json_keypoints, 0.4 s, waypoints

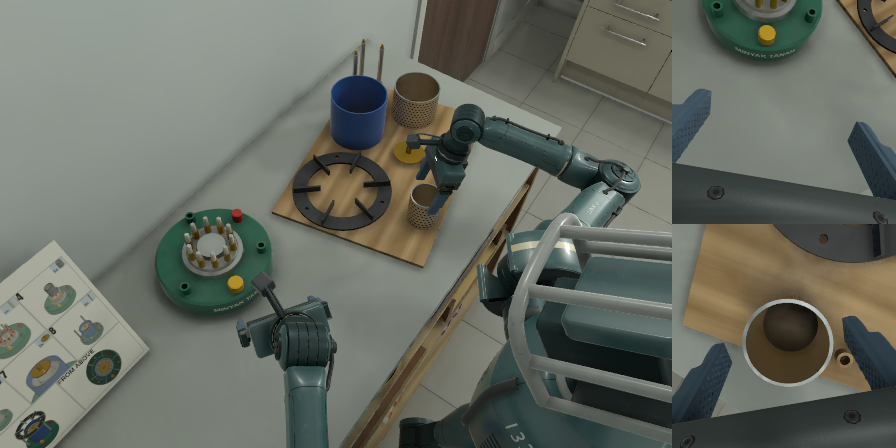R 183 -543 108, 24 6 -97, 22 -98 0, 90. L 462 -142 260, 27 -59 -76, -91 -42 1, 110. Base. Camera 358 297 1127, 2 -59 -81, -100 -6 2
{"right": {"points": [154.0, -549.8, 224.4, 171.1, -489.3, 108.4, 195.3, -596.1, 108.0]}, "left": {"points": [429.1, -70.9, 351.1, 403.0, -169.6, 260.6, 520.7, -114.6, 259.9]}, "base": [0.0, 0.0, 0.000]}

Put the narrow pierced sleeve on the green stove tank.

{"right": {"points": [155.2, -550.7, 200.1, 176.1, -509.4, 83.8, 191.4, -579.2, 83.7]}, "left": {"points": [429.2, -71.1, 351.0, 403.0, -169.8, 260.5, 520.8, -114.8, 259.8]}}
